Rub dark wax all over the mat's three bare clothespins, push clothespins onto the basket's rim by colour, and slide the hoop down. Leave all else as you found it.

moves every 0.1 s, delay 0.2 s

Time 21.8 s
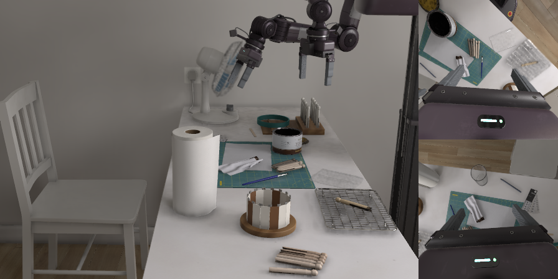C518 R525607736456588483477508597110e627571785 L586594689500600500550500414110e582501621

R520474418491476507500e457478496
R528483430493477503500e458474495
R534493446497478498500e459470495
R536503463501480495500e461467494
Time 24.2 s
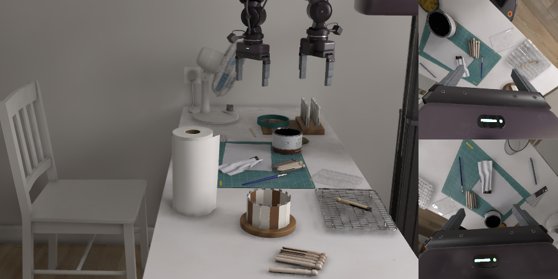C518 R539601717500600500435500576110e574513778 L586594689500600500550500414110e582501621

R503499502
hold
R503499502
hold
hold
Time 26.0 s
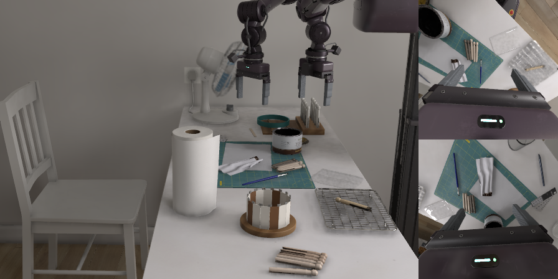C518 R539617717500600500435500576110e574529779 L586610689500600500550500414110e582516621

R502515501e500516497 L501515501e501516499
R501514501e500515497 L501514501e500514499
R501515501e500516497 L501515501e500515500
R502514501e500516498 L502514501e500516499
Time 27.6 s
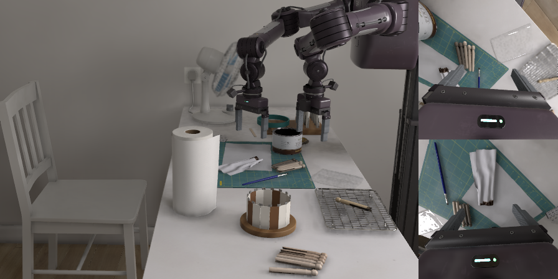C518 R539646717500600500435500576110e574558778 L586639689500600500550500414110e581545621

R502499501
hold
hold
hold
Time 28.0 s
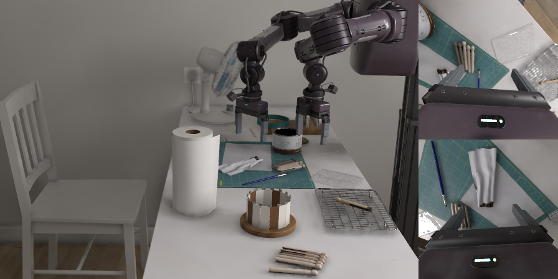C518 R539648717500600500435500576110e574561779 L585641690500600500550500414110e582548621

R501509500500500500470e501501495
R502520500e501503491
R503531500e503510489
R503538500
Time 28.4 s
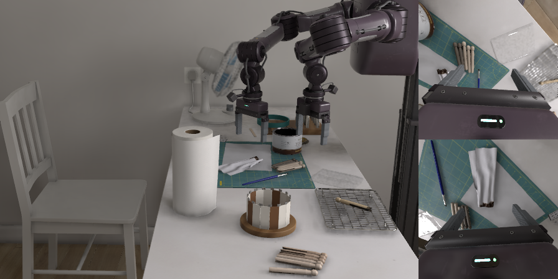C518 R539649717500600500435500576110e574561778 L586641690500600500550500414110e582548621

R502533500
R501525500500500501460
R501517501500500501460
R502512501500500500460
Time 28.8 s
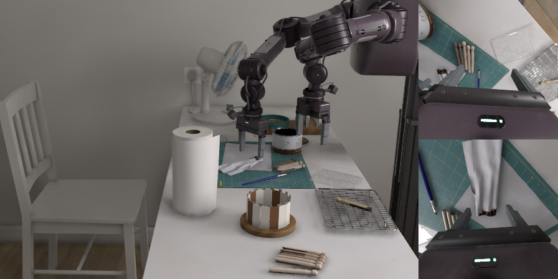C518 R540663716501600500435500576080e576567774 L586641689500600500550500414110e582548621

R501506501500500500468
R502501500500500500490
R501499501500500500490
R501499501500500500490
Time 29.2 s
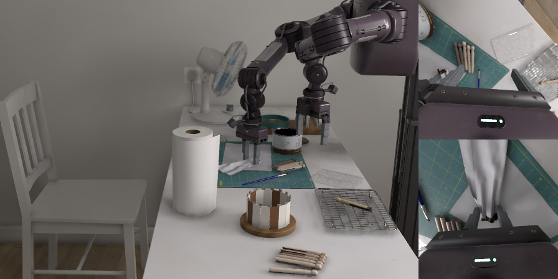C518 R540671716500600500435500576040e577570772 L586641690500600500550500414110e581548621

R501499501500500500490
R502499501500500500490
R502499501499500501492
R501499501499500501495
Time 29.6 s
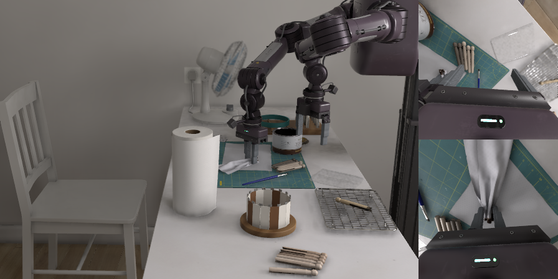C518 R540671716500600501435500576017e577570771 L586641690500600500550500414110e581548621

R501499501500500500500
hold
hold
hold
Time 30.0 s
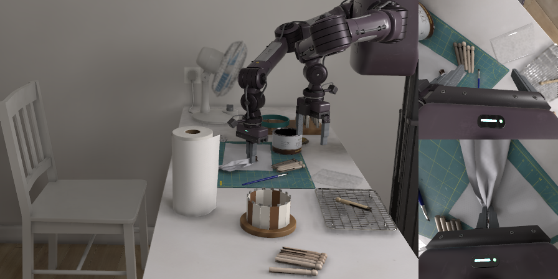C518 R540671716500600500435500576003e577570772 L586641690500600500550500414110e581548621

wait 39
L501500501500500500460
R501494501 L501500502500500500460
R501486501 L499501506500500500460
R501474501 L493505517500501500460
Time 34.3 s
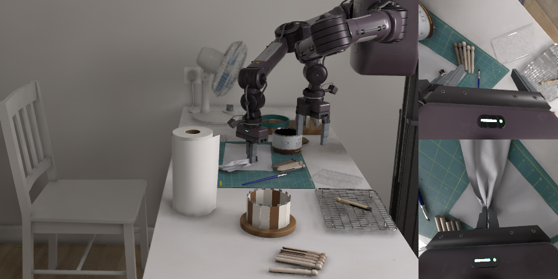C518 R540671716500600500435500576003e577570772 L586642690500600500550500414110e582548621

R501463502 L487509528500501500460
R501454502 L486509529500500500460
R502449502e494470511 L490507524500500500460
R507453504498499501500e493466517 L496504513500500501469
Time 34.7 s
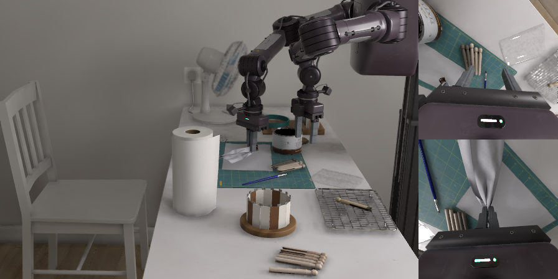C518 R540657716500600500435500576003e575565776 L581645698500600500549500413057e575550628

R512463509495498503500 L500501504
R518478517491496506500
R523490524488494508500
R529500530485493510500
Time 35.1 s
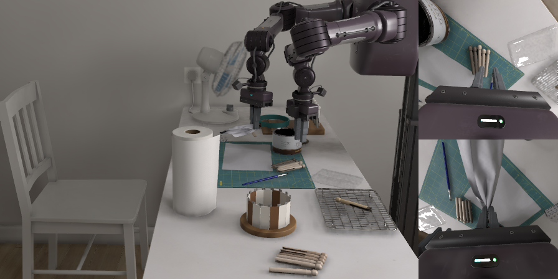C518 R543639719496600494433501575003e572553786 L579646702500600500550500413019e571552635

R534505533483492513500
R537507533483491514500e545515582
R538506533483491514500e559512577
R537505532484492514500e571510571
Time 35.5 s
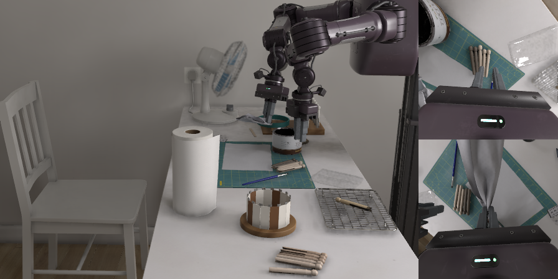C518 R556640732480593470425505566003e581557819 L579646703500600500550500413019e571552635

R534504531485494514500e578507558
R527503526487495512500
R519502519490496510500
R510501511495498507500
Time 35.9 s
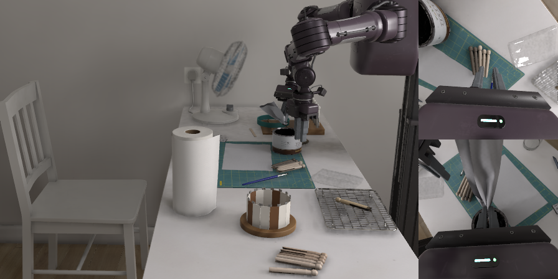C518 R571642746467578448418503557003e611561849 L579646703500600500550500413019e571552635

R504500504498499503500
hold
hold
R501499500
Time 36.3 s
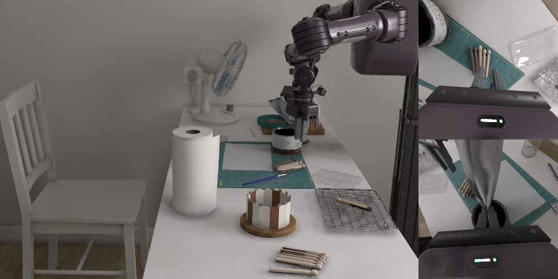C518 R575642751462571441416500554003e626561856 L579646703500600500550500413019e571552635

hold
hold
hold
hold
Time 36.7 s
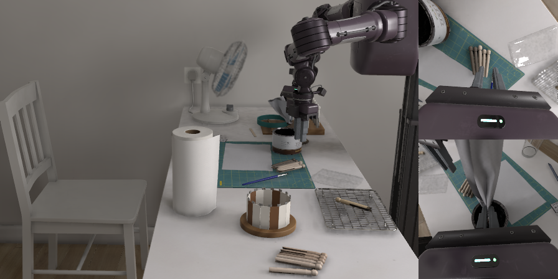C518 R575642751462571441416500554003e627560856 L579646703500600500550500413019e571552635

hold
R501500499 L501499499
R500500498
hold
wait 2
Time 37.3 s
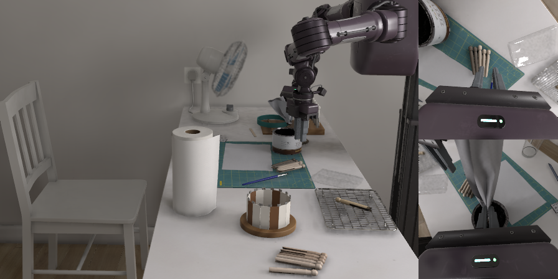C518 R575642750462571441416500554003e626561856 L579646703500600500550500413019e571552635

R501506499 L496504496
R500513499 L489510492500501500500
R499520499 L478518487
R499524499 L469525483500501500500e506504490
R500522499 L466528481e505505492
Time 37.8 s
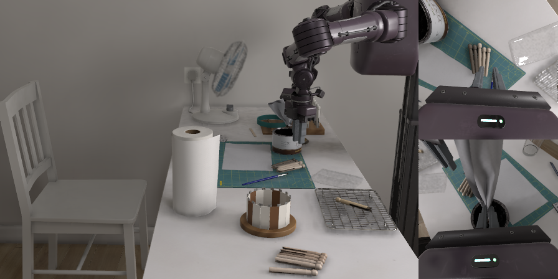C518 R575645750462571441416500554003e625562855 L577648701500600500549500413019e572552633

R501518500 L467527482500501500500e503506496
R501516500 L476523487
R501516501 L486520492500501501500
R502513500 L494518496
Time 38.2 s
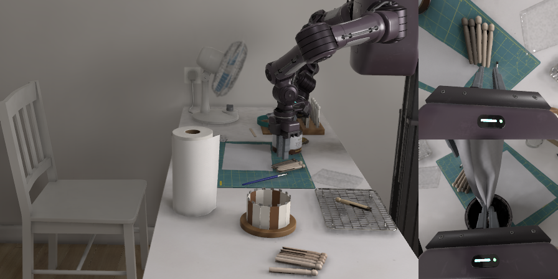C518 R574654750462571441416500554003e622567853 L564659695500600500548499412019e574555630

R501508500 L499515499
R501505500 L501511501
L502507501
L507504503
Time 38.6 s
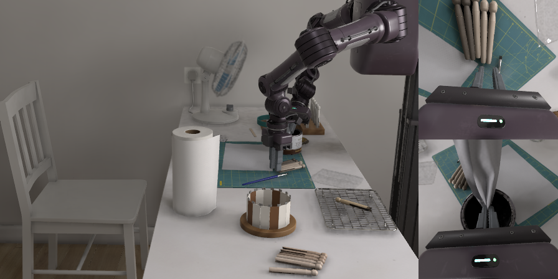C518 R574660750462571441416500554003e621569852 L558669691500600500547500412019e574559632

L511501505
L513500507
L513500507
L511500505
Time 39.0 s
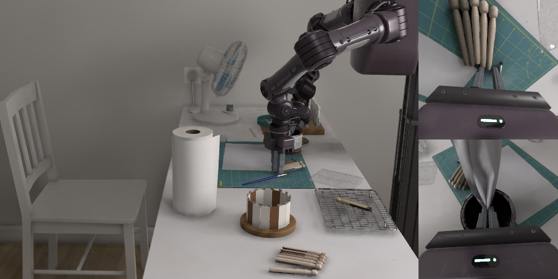C518 R574660750462571440416500554003e621569852 L560671693500600500547500412019e574560633

L508500503
L504500502
hold
hold
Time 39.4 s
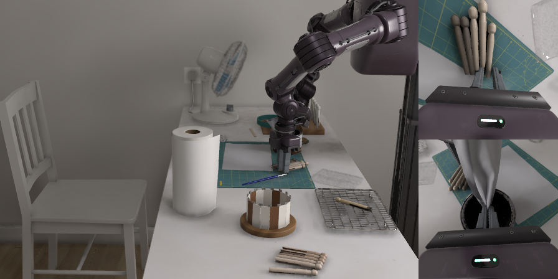C518 R574660750462571440416500554003e621569852 L565671695500600500547500412019e574562633

L501499499501500500481
hold
L501500499500500500500
L500500500
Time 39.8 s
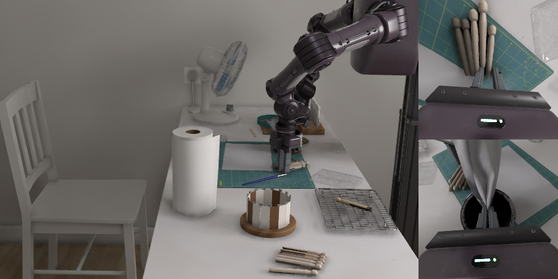C518 R574660750462571440416500554003e621569852 L565671696500600500547500412019e574562633

hold
hold
hold
hold
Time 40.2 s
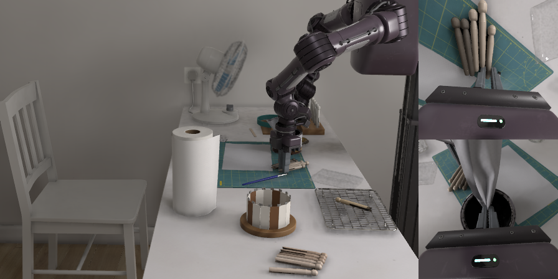C518 R574660750462571440416500554003e621569852 L565671695500600500547500412011e574562633

R505504498 L500495500
R508504496 L501489500
L501480500
R504504500 L501474499e500486496
R497503504e495498499 L501476499e499486497
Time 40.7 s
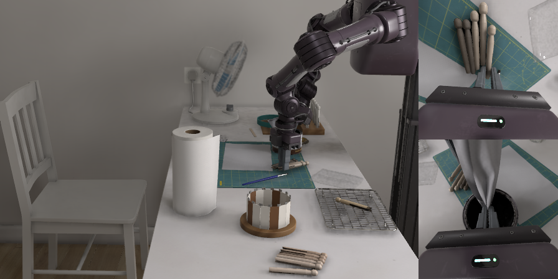C518 R575660749462571441416500554003e621570852 L565668696500600500547500412011e574561633

R492503507e494496499 L501483499
R491504508 L500491500
hold
R503503500
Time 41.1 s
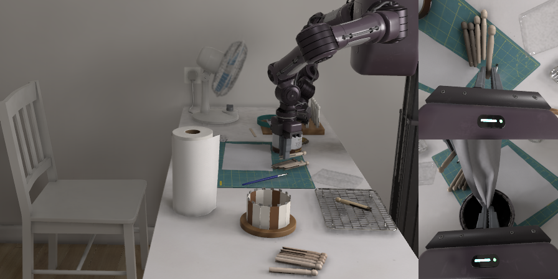C518 R573660750462571440416500554003e620569852 L565659695500600500547500412011e574555631

R508503497
R512503494
R512503494
R506504499
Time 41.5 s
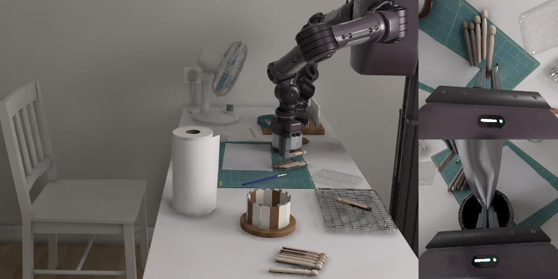C518 R574660750462571441416500554003e621569852 L565659695500600500547500412011e574555631

R499503503
R497500504
R497494503
R499478501 L500498502501499500500
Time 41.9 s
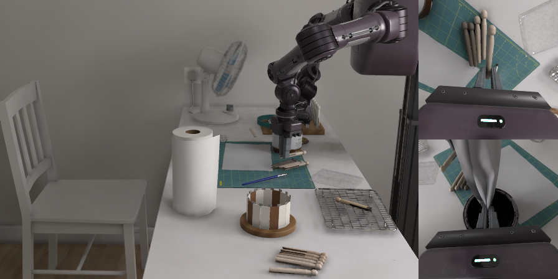C518 R575660749462571440416500554003e621569852 L565659695500600500547500412011e574555631

R500463501500500500500 L499496505504499499500
R499455502496501499500 L497492513510498497500
R497454504492501496500 L493488523516496495500
R492456509485501492500 L489482533523494493500
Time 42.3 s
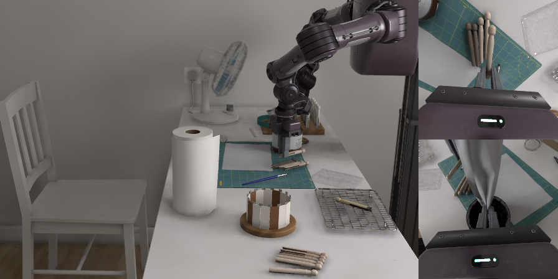C518 R574648750462571440416501554003e624565854 L565658697501600505548503412011e575555630

R487458514477501489500 L486477541528493491500
R484457518472500485500 L484474544531493489500
R483454521470499482500 L484472545532493487500
R482453522470497480500 L483471544532493487500e503513500
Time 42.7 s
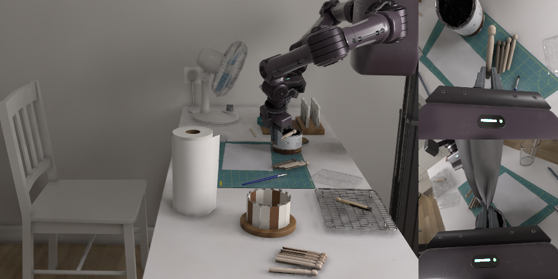C518 R570631754468560427418522553003e635556859 L560651711510593535556524421011e580556624

R483454519472496480500 L484471543531494486500
R483462510476495482500e482503497 L485471539529495486500
R484474498482494486500e474506495 L487474533526496488500
R484488480488496491500 L490481525520497491500
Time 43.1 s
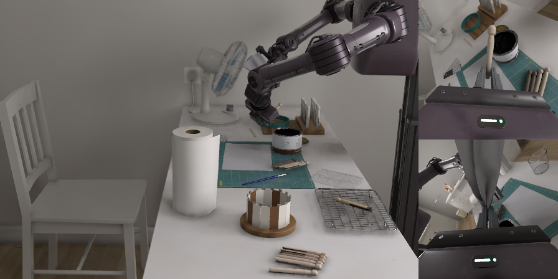C518 R562609764486526404432568528003e638553860 L552637732522559578572544447011e582562623

R484499466494498495500 L494488515513498494500
R487505462 L498493506506499497500
R490506467 L501498502
R495504478
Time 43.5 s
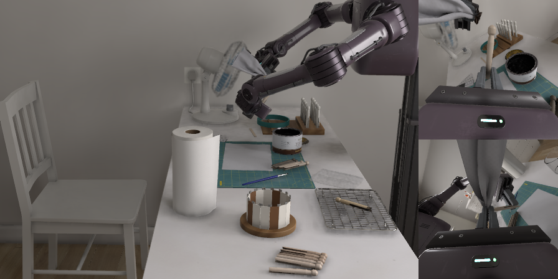C518 R555605757494512401440579513003e626558857 L547630742524535591579547461011e581570627

R498502489500501500500
R499501496
hold
hold
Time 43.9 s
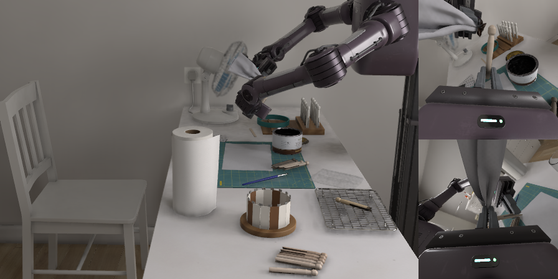C518 R551607746494512401440579513003e619561853 L547629742524533591580547462011e581571628

hold
L501499499
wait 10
R505499496
R509498492500500499500
R512500493
